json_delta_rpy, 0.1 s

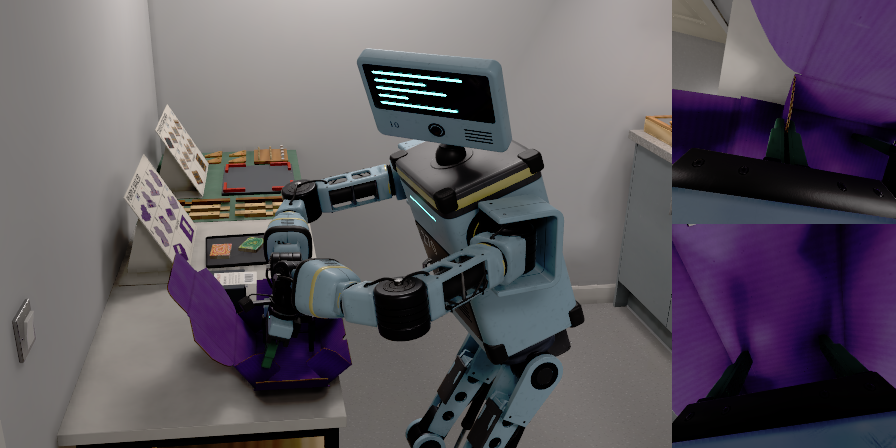R 470 -8 15, 0 1 -100, 99 -17 0, 94. L 545 133 71, 30 -5 -95, -16 -99 0, 2. Base. Camera 761 1591 969, -23 -90 -37, -97 25 -1

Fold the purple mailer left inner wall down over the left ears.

{"left": {"position": {"x": -5.8, "y": 1.0, "z": -6.3}, "rotation": {"roll": 0.5, "pitch": 2.4, "yaw": -0.2}, "grip": 0.03}}
